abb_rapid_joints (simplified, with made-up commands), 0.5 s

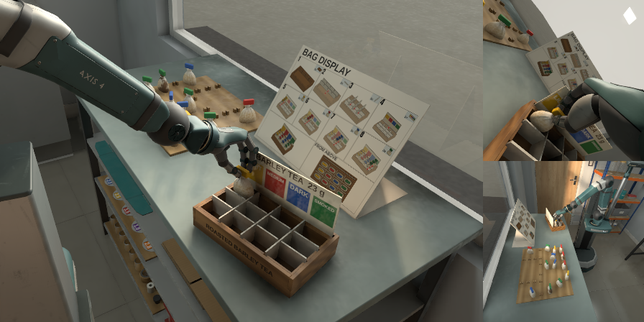R joints 78 0 135 -9 -14, 168 -471 127, -8 -34 -94, 39 -88 28, 8, tips 15 35 124, 21 58 125, 4 59 125. Torso joints 473. Base. Camera -475 -173 642, 74 -34 -57, -39 -92 5
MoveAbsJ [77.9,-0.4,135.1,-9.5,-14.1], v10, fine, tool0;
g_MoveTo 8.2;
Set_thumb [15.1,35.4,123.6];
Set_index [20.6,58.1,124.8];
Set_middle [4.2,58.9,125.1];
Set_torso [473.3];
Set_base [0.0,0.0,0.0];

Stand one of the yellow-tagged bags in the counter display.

MoveAbsJ [78.0,3.6,137.2,-15.5,-14.2], v80, fine, tool0;
g_MoveTo 8.3;
Set_thumb [15.1,34.4,123.6];
Set_index [20.6,59.1,124.8];
Set_middle [4.2,60.0,125.1];
Set_base [0.2,0.0,0.0];
